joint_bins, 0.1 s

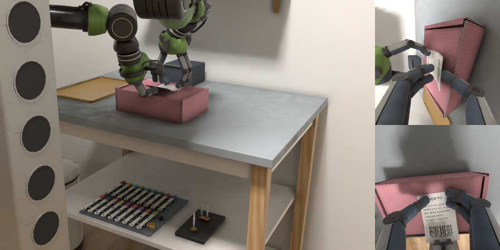R joints -17 9 79 39 -75 102, 510 -24 845, 4 0 -100, -4 -100 0, 30, tips 0 -24 144, 12 23 145, -12 23 145. L joints -53 -11 96 -13 -76 54, 410 -24 860, 83 -1 -56, -56 1 -83, 13, tips 0 16 145, 12 -15 147, -12 -15 147. Torso joints 742. Base. Camera -609 -677 1170, 83 45 -34, 48 -88 2

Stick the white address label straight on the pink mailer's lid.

128 128 128 128 128 128 70 128 128 128 128 128 128 128 128 128 128 129 127 128 128 129 27 128 128 128 128 128 128 128 128 128 128 128 128 128
